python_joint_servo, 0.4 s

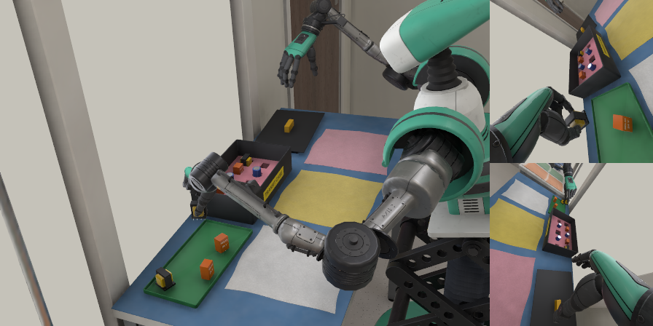R joints 71 54 -20 93 95 -103 -34, 517 -296 222, 0 0 -100, 41 91 0, 96, tips 15 -12 123, 21 106 124, 4 106 125, -13 107 122, -28 104 102. L joints 58 70 -34 99 103 -61 -61, 581 305 125, 40 -1 -92, -32 94 -15, 15, tips 15 -26 124, 16 -67 125, 6 -45 62, -10 -42 56, -22 -41 51. Torso joints 168. Base. Camera -8 1250 849, 38 -78 -49, -92 -39 -8
right.servo_j([1.241, 0.947, -0.348, 1.620, 1.661, -1.799, -0.596])
right.gripper.move(0.096)
right.move_thumb(0.015, -0.012, 0.123)
right.move_index(0.021, 0.106, 0.124)
right.move_middle(0.004, 0.106, 0.125)
right.move_ring(-0.013, 0.107, 0.122)
right.move_little(-0.028, 0.104, 0.102)
left.servo_j([1.020, 1.228, -0.592, 1.723, 1.792, -1.059, -1.057])
left.gripper.move(0.015)
left.move_thumb(0.015, -0.026, 0.124)
left.move_index(0.016, -0.067, 0.125)
left.move_middle(0.006, -0.045, 0.062)
left.move_ring(-0.010, -0.042, 0.056)
left.move_little(-0.022, -0.041, 0.051)
torso.move(0.168)
base.move(0.000, 0.000, 0.000)

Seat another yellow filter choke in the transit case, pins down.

left.servo_j([1.091, 1.197, -0.668, 1.894, 1.397, -0.977, -0.494])
left.gripper.move(0.000)
left.move_thumb(0.017, -0.040, 0.121)
left.move_index(0.017, -0.054, 0.122)
left.move_middle(0.006, -0.044, 0.063)
left.move_ring(-0.010, -0.043, 0.056)
left.move_little(-0.021, -0.041, 0.051)
